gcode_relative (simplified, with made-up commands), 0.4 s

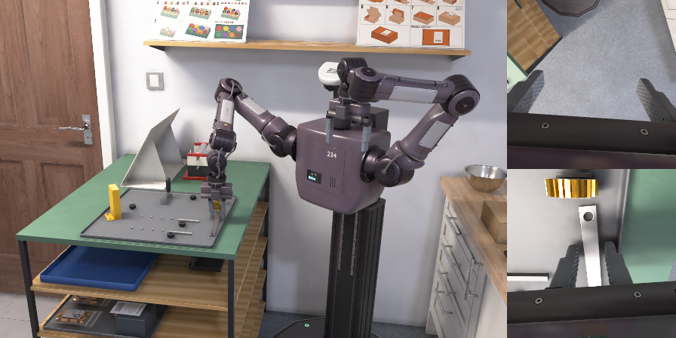R 331 -317 21, 0 0 -100, -66 75 0, 30. L 259 165 384, 0 0 -100, 0 100 0, 110. Base. Camera 1447 940 779, -68 -66 -33, -70 72 2

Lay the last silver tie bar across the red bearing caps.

T1 G91 G1 X0.1 Y0.4 Z-5.5 A0.0 B0.2 C0.0 S0.2
T2 G91 G1 X-0.4 Y0.0 Z0.1
